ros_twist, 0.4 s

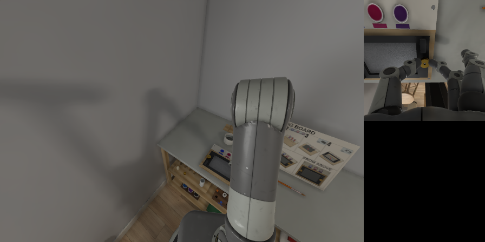R 421 -134 51, 0 -2 -100, -54 -84 2, 17, tips 0 -20 174, 30 96 176, 0 20 177, -30 101 174. Base. Camera 23 166 808, 73 9 -68, 12 -99 0

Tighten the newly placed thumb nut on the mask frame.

twist: {linear: {x: -0.001, y: -0.001, z: 0.001}, angular: {x: 0.00, y: 0.01, z: -1.61}}
gripper: {position: 0.000}
thumb: {thumb_x: 0.000, thumb_y: -0.002, thumb_z: 0.002}
index: {index_x: 0.000, index_y: 0.000, index_z: 0.000}
middle: {middle_x: 0.000, middle_y: 0.004, middle_z: 0.001}
ring: {ring_x: 0.000, ring_y: -0.019, ring_z: 0.009}
cmd_vel: {linear: {x: 0.000, y: 0.000}, angular: {z: 0.000}}
